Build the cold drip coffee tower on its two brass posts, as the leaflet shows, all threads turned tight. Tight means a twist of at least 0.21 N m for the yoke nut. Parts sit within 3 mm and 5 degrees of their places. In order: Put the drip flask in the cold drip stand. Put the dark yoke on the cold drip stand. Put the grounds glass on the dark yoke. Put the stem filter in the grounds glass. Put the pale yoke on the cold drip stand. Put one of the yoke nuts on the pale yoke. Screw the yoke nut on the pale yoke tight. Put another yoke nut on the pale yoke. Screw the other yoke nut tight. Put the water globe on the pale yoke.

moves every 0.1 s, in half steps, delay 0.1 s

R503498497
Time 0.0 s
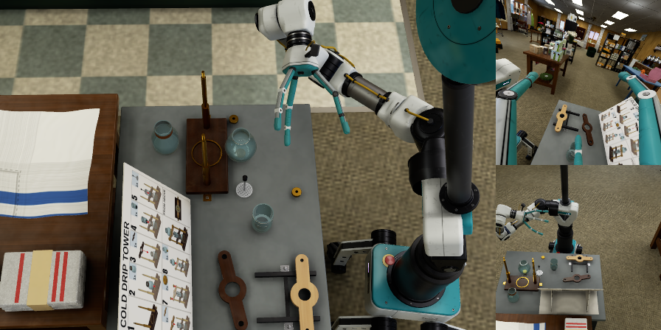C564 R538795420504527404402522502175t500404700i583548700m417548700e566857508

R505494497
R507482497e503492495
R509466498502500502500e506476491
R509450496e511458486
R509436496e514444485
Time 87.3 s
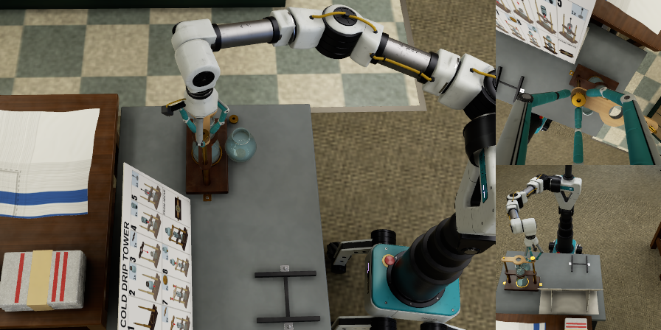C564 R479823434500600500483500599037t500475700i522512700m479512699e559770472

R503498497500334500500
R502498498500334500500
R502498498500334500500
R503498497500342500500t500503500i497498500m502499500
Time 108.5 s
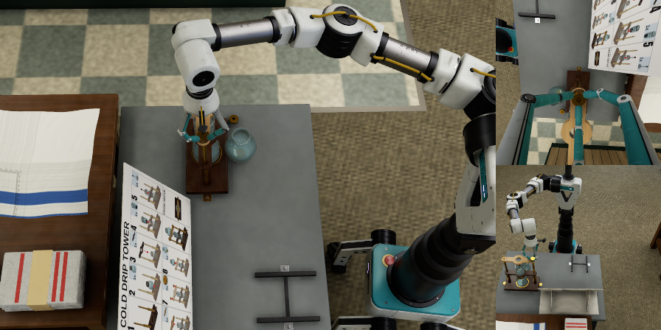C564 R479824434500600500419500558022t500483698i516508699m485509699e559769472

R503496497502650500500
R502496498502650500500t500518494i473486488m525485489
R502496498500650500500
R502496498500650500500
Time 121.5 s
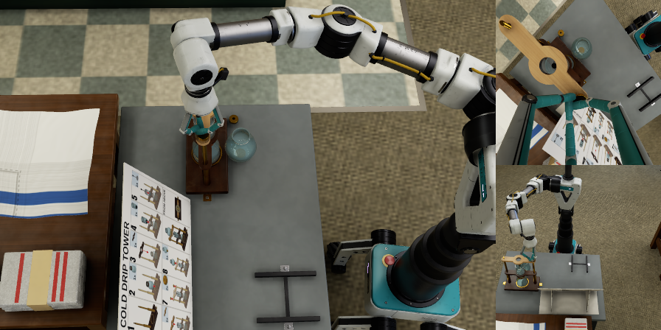C564 R479824436500600500528500404015t500489696i488497688m492484690e559770472

R507496485500518500500t500519494i497494499m523507495
R508496483500514500500t500516495i501495500m519507496
R508498483500512500500t500512496i505497502m515510498
R508498483500514498500t500509498i509499504m511512500
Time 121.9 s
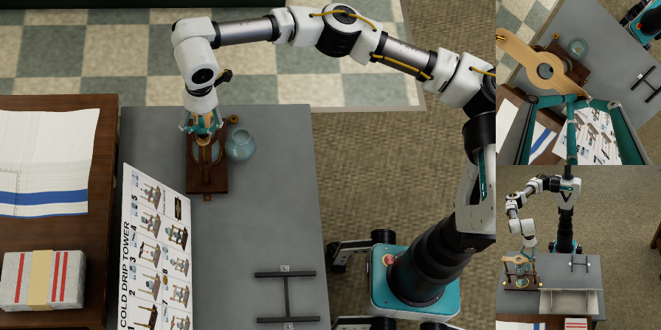C564 R479824436500600500517500402013t500490697i488499690m492486693e559770472

R509498486500520498500t500506499i512501505m508514502
R509500486500528498500t500505499i514502506m505515503
R509502488500534498500t500504499i515503507m503515503
R509504490498538498500t500503499i514504506m501516503
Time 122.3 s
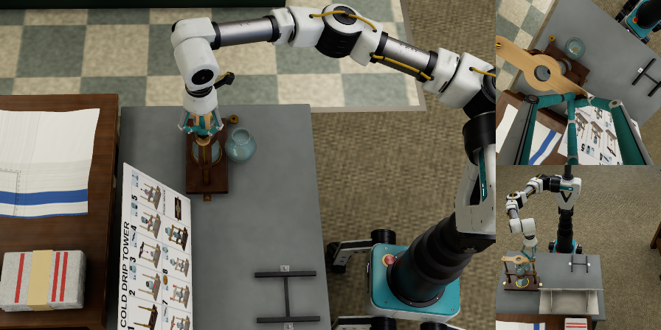C564 R479823435500600500506500400010t500486699i494500691m492488694e559769472

R509504490498540498500i513504506m501516503
R507506489498540500500t500503499
R505508489500540500500t500505499i508503504m505513502
R505508489500538500500t500506498i506501503m507511501
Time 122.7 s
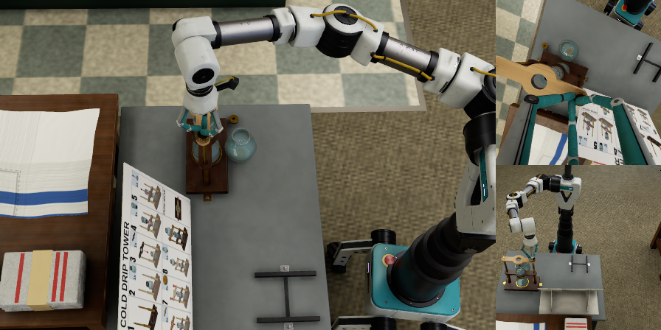C564 R479823435500600500484500401007t500486699i498501693m489491695e559769472

R505508489500538498500t500507498i505501503m508510501
R505508489498538498500t500508497i503500502m509509500
R507508489498540498500t500507499i504501503m508509501
R507508489498540498500t500506498
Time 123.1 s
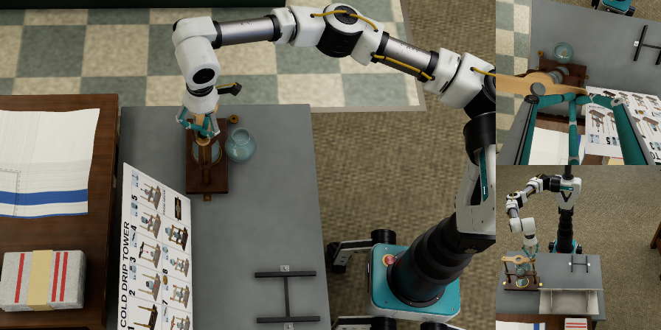C564 R479823435500600500464500407005t500487698i499501694m489493696e559769472

R507510489498540498500
R507510487500540498500t500505498m508508500
R505510489500540498500t500503500i505501503m508508500
R505510489500540500500m508508500
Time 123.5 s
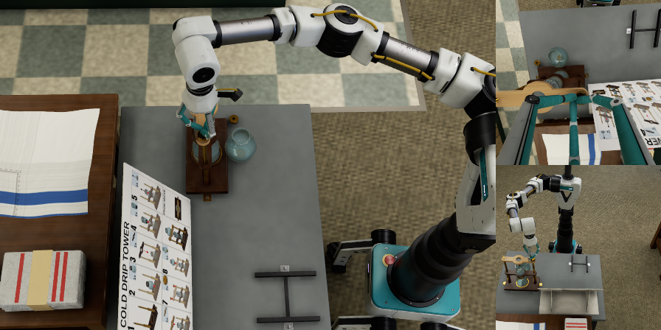C564 R480822435500600500444500417003t500491697i499501695m487495697e559769472

R505512489498540500500i505501502
R505512489498538500500t500500501i506502503m507507500
R505512489498538498500t500499501i507502503m506507500
R505512489498538498500t500498501i507502503m505507500
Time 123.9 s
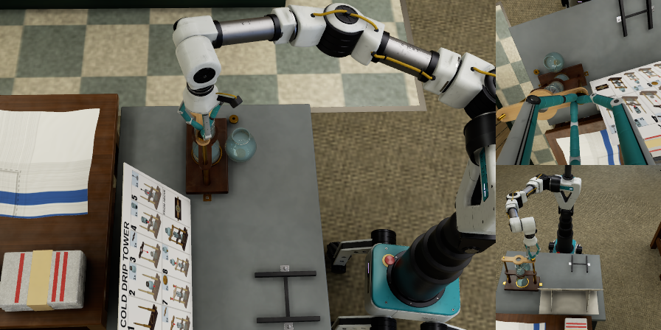C564 R480822435499600500427500431004t500491698i501502696m487498698e559769472

R503514488498528498500i508503503m504507500
Rt500498501
R502514490
Rt500499501i504502502m507504500
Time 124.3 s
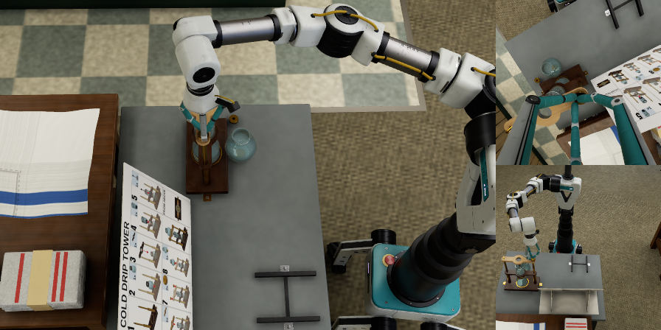C564 R480822435500600500418500443006t500490698i503503696m485500699e558769471

R502514490500500500500t500500501i503501501m508504499
hold
hold
R502508490i503501502m506502499
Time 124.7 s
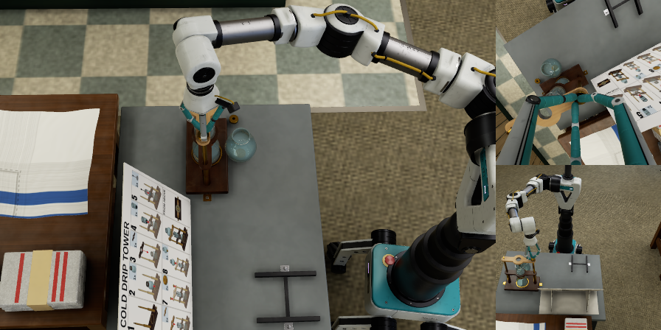C564 R480822435500600500418500443006t500491698i504503697m485501699e559769472

R502502490t500495501i507503502m503504499
R502496490t500488501i514507502m496508500
R502492492t500484502i518510503m492511501
R503492497t500488501i515509502m493511501
Rt500495500i509505501
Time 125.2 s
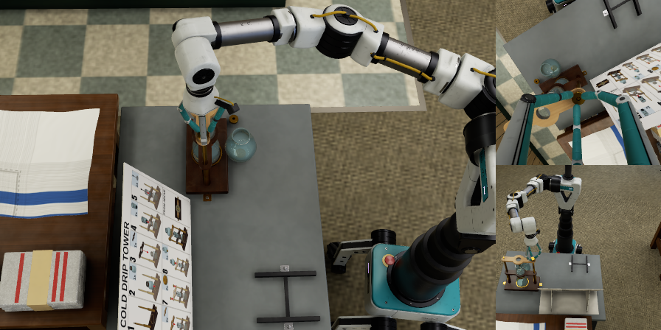C564 R480822434500600500418500443032t500476700i519511699m480510700e558769471

Ri502502500m498502500
hold
Ri499500500
hold
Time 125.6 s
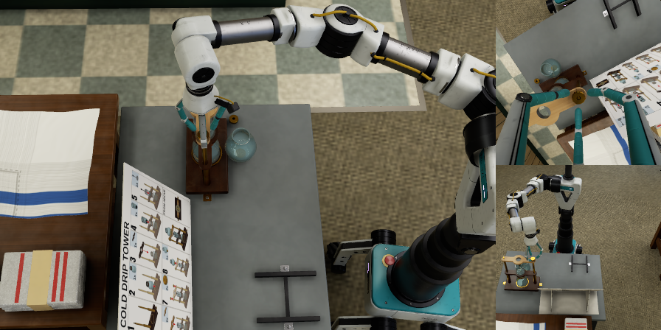C564 R480821434500600499418500443041t500474699i523514699m477513700e559769472

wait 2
R503504497
R501508494502500500500
R501514494
R501516496
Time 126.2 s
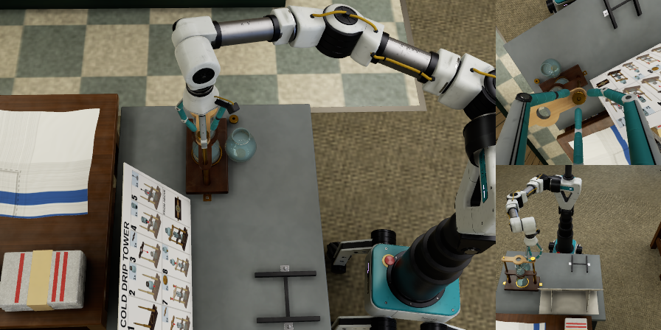C564 R480822434500600500418500443040t500474699i523514699m477513700e559769472

hold
R502506498
hold
hold
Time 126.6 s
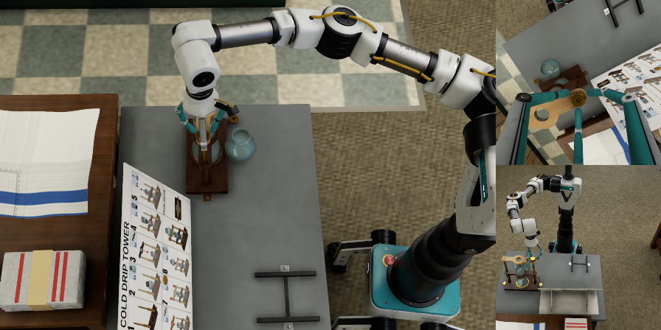C564 R480824434500600500418500443040t500474699i523514699m477513700e559770472

hold
hold
R502496498500450500500t500502499i498498499m503498499
R502496498500400500500t500506499i492495498m509495498
R502496498500358500500t500501500i499499500m502499500
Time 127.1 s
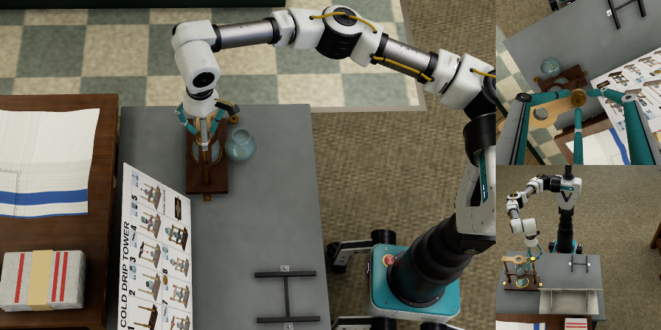C564 R480824434500600500430500428033t500476698i520511698m481511699e559770472

R503496497500344500500t500504500i495497499m505497499
R503496497500338500500t500498501i503502501m496503501
R503498497500336500500i503502501m497502501
R503498497500334500500m496503501
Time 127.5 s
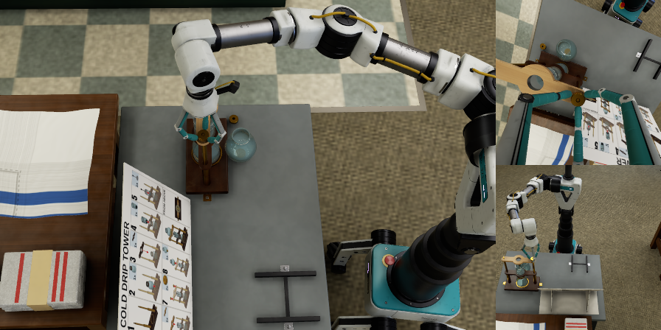C564 R480824434500600500508500400034t500476699i520512699m479512699e559770472

R502498498500334500500t500499500m499501500
R502498498500334500500
R503496497500334500500
R503496497500334502500
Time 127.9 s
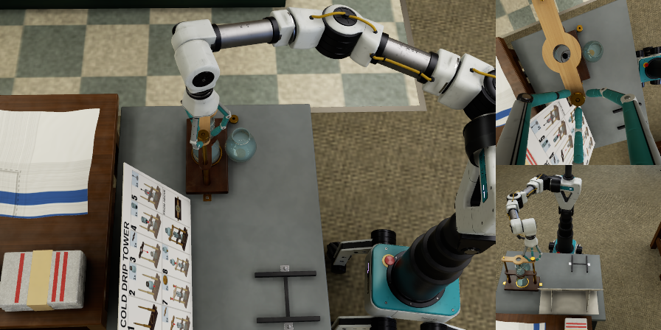C564 R480824434500600500583500444037t500475699i521512699m478513700e559770472

R503496497500334502500
R502498498500334500500
R502498498500334500500
R503498497500334500500
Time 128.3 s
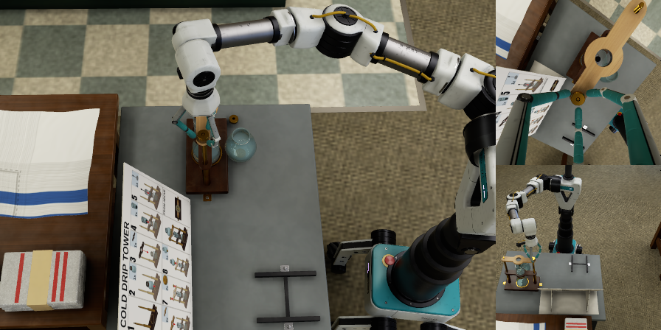C564 R480824434500600500596500529037t500475699i521512699m478513700e559770472

R503498497500334500500
R502498498500334500500
R502498498500334500500
R502498498500336500500
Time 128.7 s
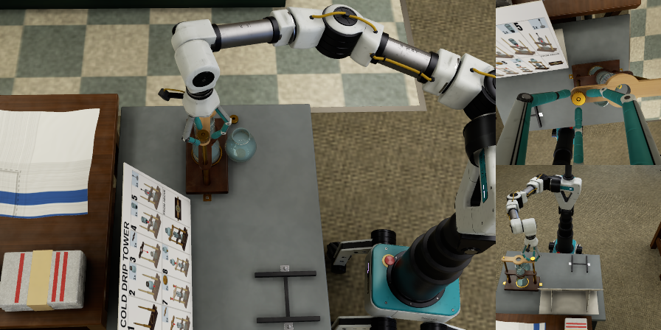C564 R480824434500600500537500593037t500475699i521512699m478513700e559769472

R503498497500336500500
R502498498500334500500
R503498497500334500500
R503498497500334500500
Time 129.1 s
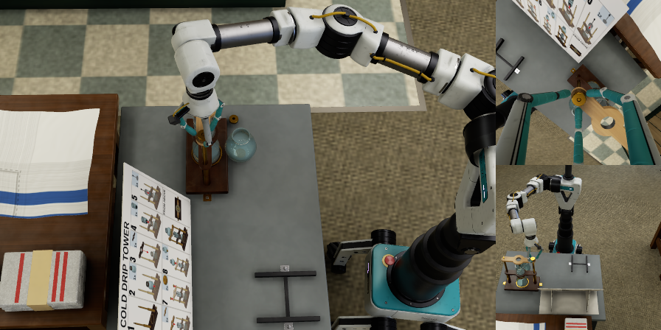C564 R480824434500600500451500587037t500475699i521512699m478513700e559769472

R503496497500334500500
R502498498500334500500
R502498498500342500500t500503500i498499500m502498500
R502500498500382500500t500508500i493496500m507496500
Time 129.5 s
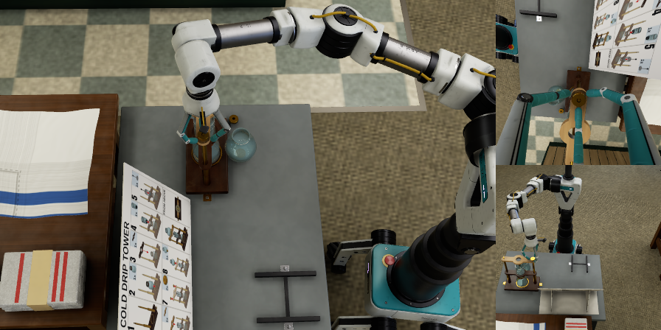C564 R480824434500600500402500518036t500476699i521512699m479512700e559769472

R502498498500430500500t500511500i490494500m510494500
Rt500503499i495497499m505497499
Rt500510496i487492494m515492494
Rt500518493i477486489m525487489
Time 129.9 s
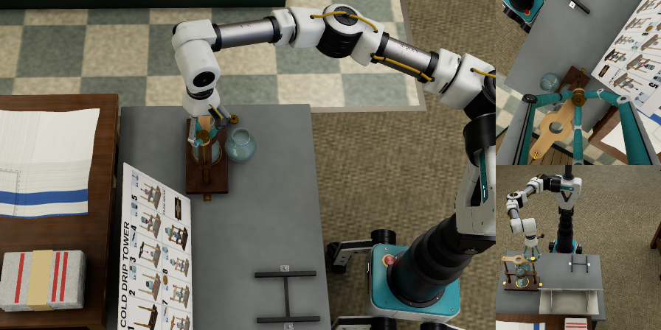C564 R479824434500600500401500487024t500482699i516510699m483509700e559769472

Rt500521492i474484488m527486488
hold
Rt500519493
Rm527488488
R503496497500502500500t500522492i470483486m531486486
R503496497500512500500t500524490i467481483m534484484
R503496497500524500500t500525490i466481483m535484484
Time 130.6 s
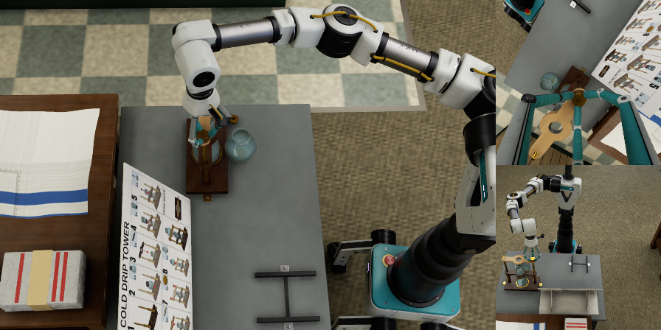C564 R480824434500600500401500488022t500484698i516509699m484508699e559769472

R503496497500534500500
R501496496500538500500i465481483
R501496496500540500500
R501496496500540500500i464484483m534481483
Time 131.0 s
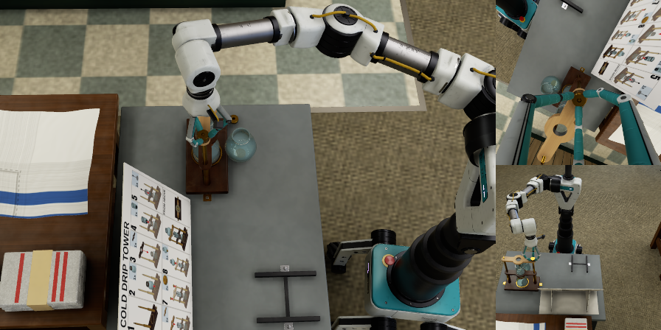C564 R480824434500600500400500502022t500484698i517507699m485510699e559770472

R501496496500542500500
R501496496500542500500t500524491i462487483m532478483
R501496496500542500500
R501496496502540500500i461491483m530475483
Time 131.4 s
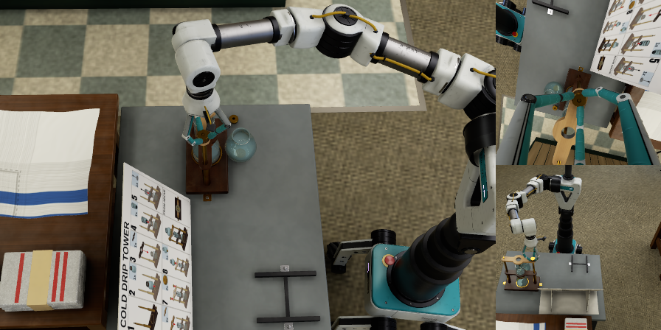C564 R480824434500600500403500524022t500485698i517504699m487513699e559770472

R500496498502540500500i461493483m530473483
R500496498502542500500i460495483m529471483
R500496498500542500500i460496484m528469483
R502496498500542500500i459498484m527468483
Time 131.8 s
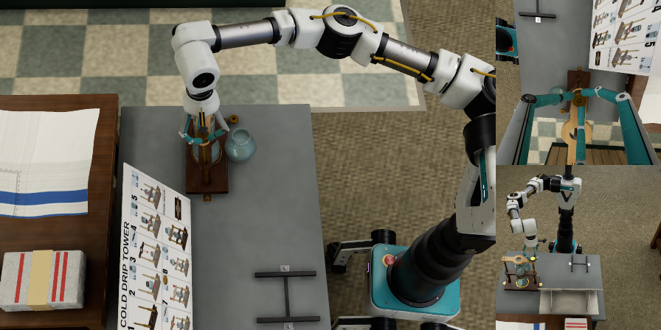C564 R480824434500600500411500546022t500485698i516502698m488515699e558769471

R504496501500534500500i462497484m527467482
R505496503500526500500i463498485m526465482
R505496503500520500500i462500485m525463482
R505496503500516500500
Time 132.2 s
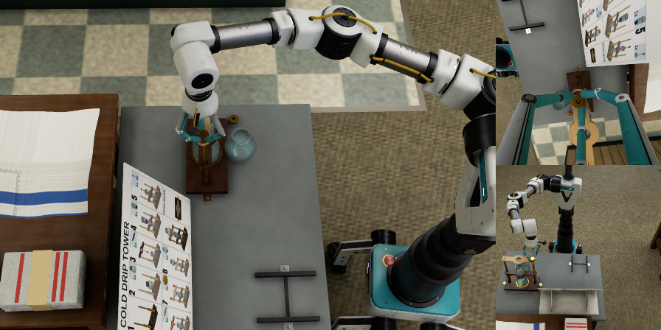C564 R479824433500600500420500561020t500485698i514503698m487516699e558769472

R505496503500516500500i463501485m524461481
R507496504500516500500i463502485m523460481
R507496504500516500500t501524491i463503486m523459481
R507496504500516500500t501524491i463504486m522458481
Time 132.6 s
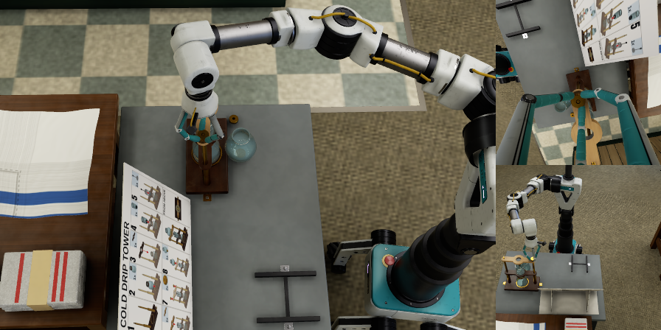C564 R479824433500600500425500566020t500484698i514503698m487516699e559769472

R504496499500498500500t501524491i462505486m522457481
hold
hold
hold
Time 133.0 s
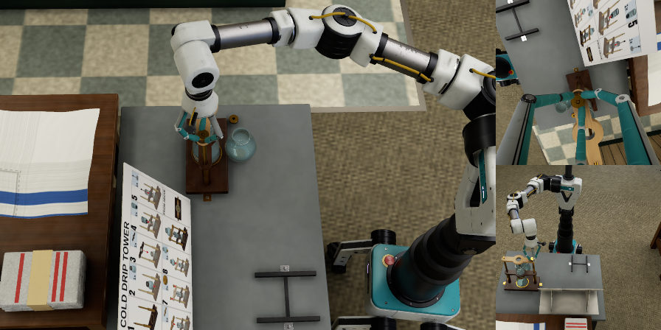C564 R479824433500600499425500566021t500484698i513505698m487516699e559770472

hold
R504496499500500500500
Rt501524491i464504486
hold
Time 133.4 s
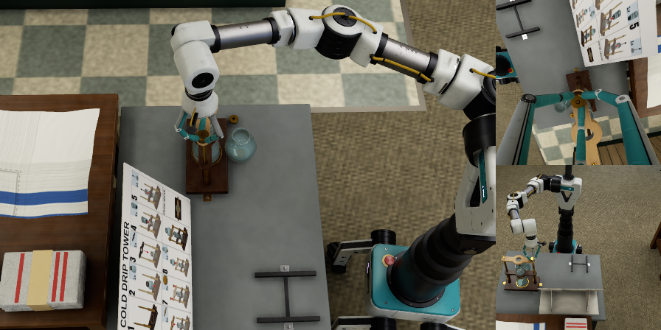C564 R479824433500600499424500565021t500484698i512506698m486516699e559770472

hold
Rt501518494i476495491m523470486
Rt500507498i510498505m509495497
R498498502502504500500t500496501i530498511m493529508
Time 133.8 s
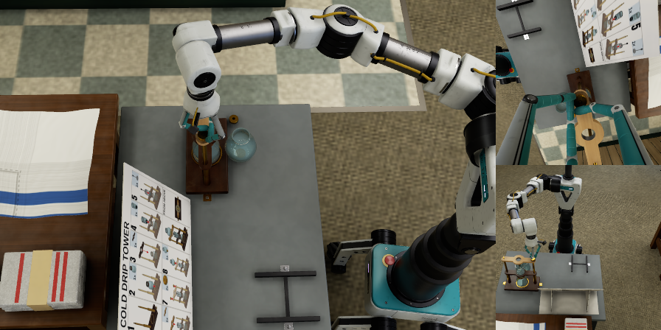C564 R480824433500600499424500565014t500488697i488506689m492488692e559770472

Rt500495501i524504509m492527508
R497504505t500494501i519501506m494525506
Rt500496500i515503504m494523504
Rt500494500i521506505m485519505
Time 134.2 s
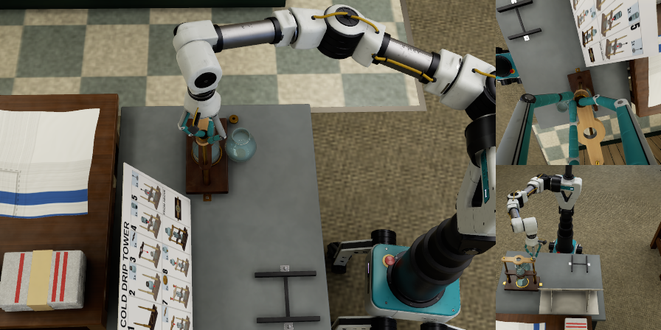C564 R480823432500600499425500566013t500481698i500508694m489494695e559769471

Rt500493501i528508506m482524505
Rt500494501i532510507m480527506
Ri527509506m492518502
Rt500498501i504501501m503500500
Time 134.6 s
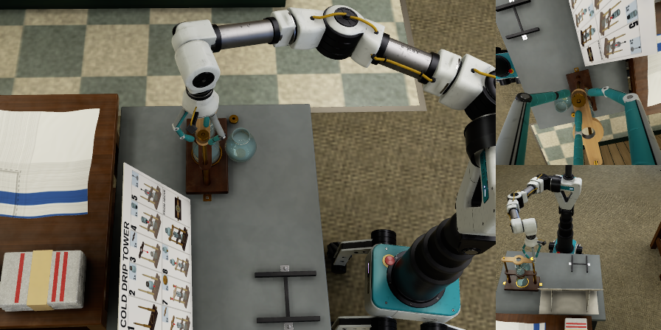C564 R479824434500600500425500567053t500474699i532517700m470521700e558770471

Ri493497499m506494499
Ri490497499m505493499
Rm503496500
hold
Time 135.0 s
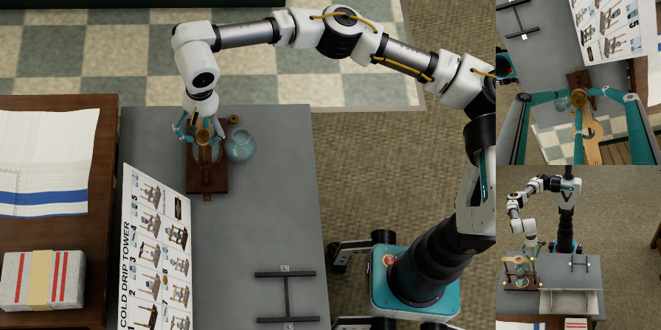C564 R479824433500600500425500566043t500473700i525514700m476515700e558769472

hold
hold
R506482499
R513468505t500498500i502501500m498501500
R534458520500506500500t500497500m497502500
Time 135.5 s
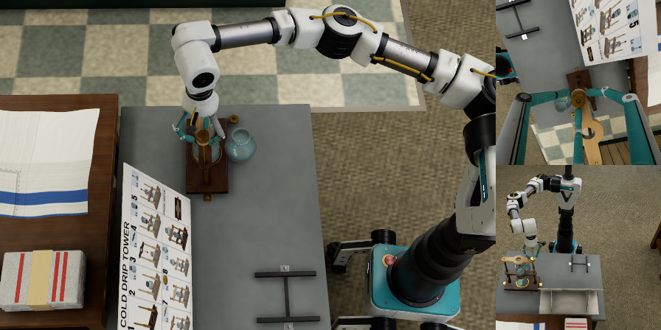C564 R479823434500600500425500566042t500473700i524514700m477514700e559769472

R559464536498512502500i502501500
R584484556496524501500
R603504571495534503500
R609526580493544503500
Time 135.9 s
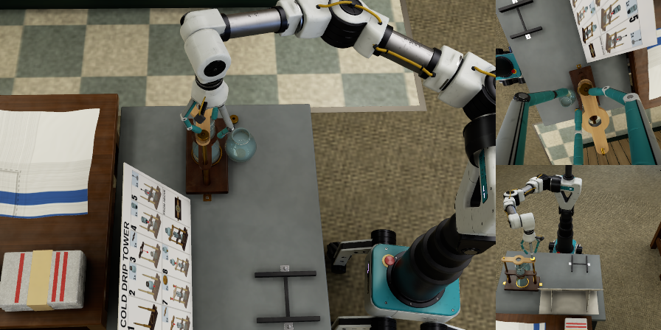C564 R488819439499600499430500572048t500470700i526515700m474515700e566769486

R607544586491550502500
R594558589492556500500
R583570593490558500500
R568580596490560500500
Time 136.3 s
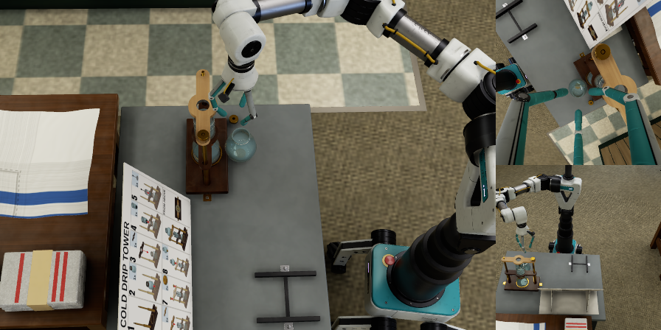C564 R503826453496600495452502588048t500470700i526515700m474515700e580776506

R556590597488562499500
R541596598488562499500
R526602594488560499500
R508608590490556500500
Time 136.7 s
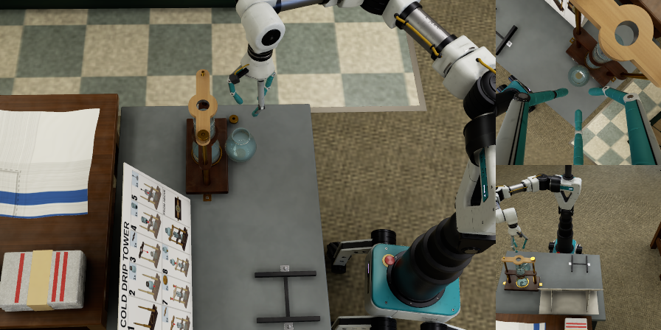C564 R511840468494599491484508598048t500470700i526515700m474515700e595784518

R493612585490554498500
R478616579490550498500
R467618572492544498500
R459622562494530501500e494542492
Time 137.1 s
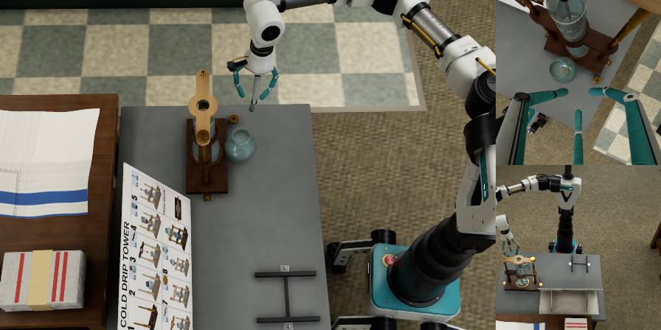C564 R511855480492599487509513599048t500470700i526515700m474515700e599789521

R457622552498518501500
R460620538
R466612525
R477588511
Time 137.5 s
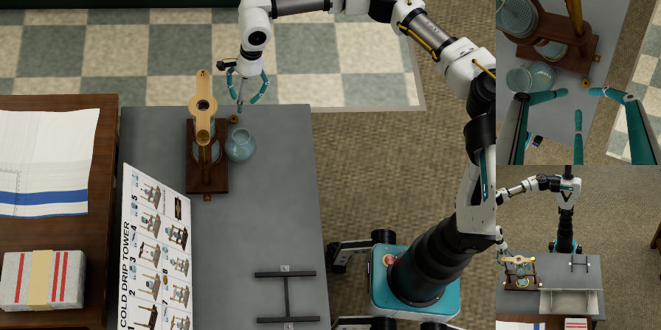C564 R503877490491599486523516596048t500470700i526515700m474515700e596798518

R485562503
R494534499
hold
hold
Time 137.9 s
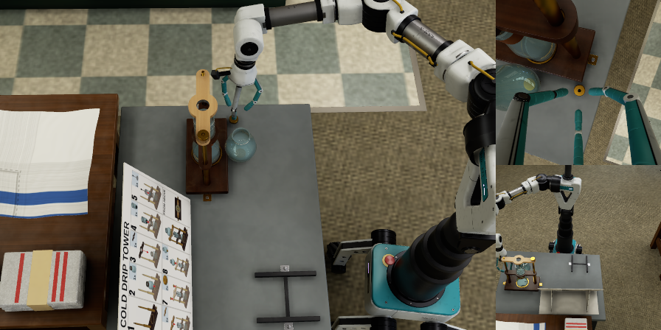C564 R500887491490599486523516596048t500470700i526515700m474515700e595801516

hold
hold
R498508498
R495522497
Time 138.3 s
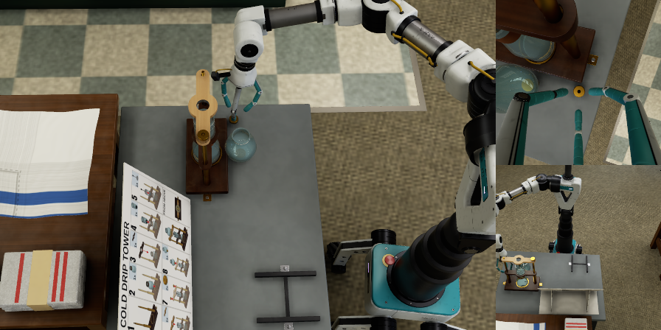C564 R500888491490599486523516596048t500470700i526515700m474515700e595801516

R491538494
R492548492
R494546492
R498536491
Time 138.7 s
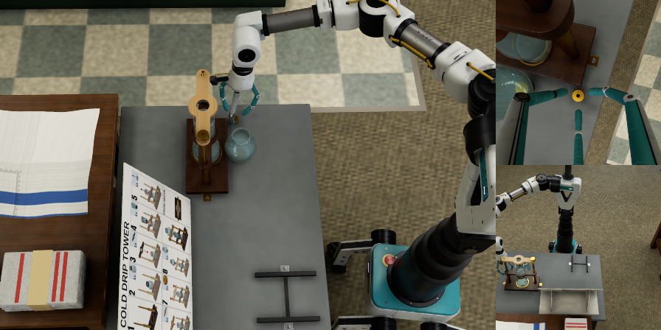C564 R499895490490599486523516596048t500470700i526515700m474515700e592805514

R499520496
hold
hold
Rt500503500i497499500m503498500
